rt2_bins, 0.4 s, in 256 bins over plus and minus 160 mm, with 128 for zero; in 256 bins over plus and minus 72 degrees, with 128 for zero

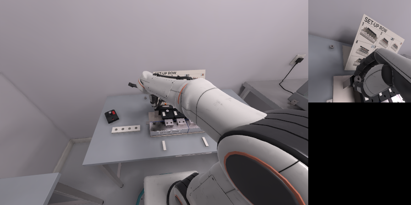R 552 78 954, 1 1 -100, 83 -56 0, 15, tips 20 49 176, 34 85 178, 8 86 177, -14 60 80, -31 59 73. Base. Head -6 42. Camera 24 148 1457, 74 -8 -67, -10 -99 0

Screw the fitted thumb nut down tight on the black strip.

0 129 128 128 127 128 64 254 128 128 128 128 128 128 128 128 128 128 128 128 128 128 128 128 128 128 128 128
